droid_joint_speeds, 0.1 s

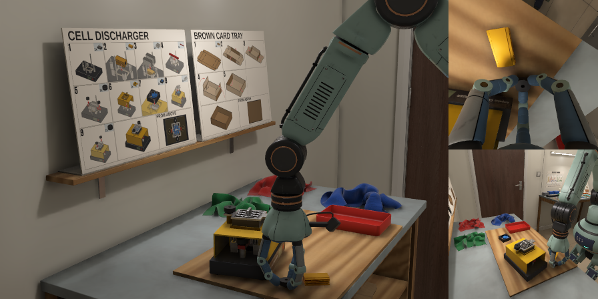R joints -15 29 114 -4 30 -68, 410 117 28, -1 0 -100, 7 100 0, 20, tips 0 -18 146, 15 9 146, -17 9 145. Torso joints 262. Base. Camera -24 1043 495, 52 -83 -20, -85 -53 -1

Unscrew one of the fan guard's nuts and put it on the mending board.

[0.00, 0.00, 0.00, 0.00, 0.00, 0.00, 0.95, 0.000, -0.050, 0.020, 0.070, 0.030, 0.030, -0.070, 0.030, 0.030, 0.000, 0.000, 0.000, 0.00]
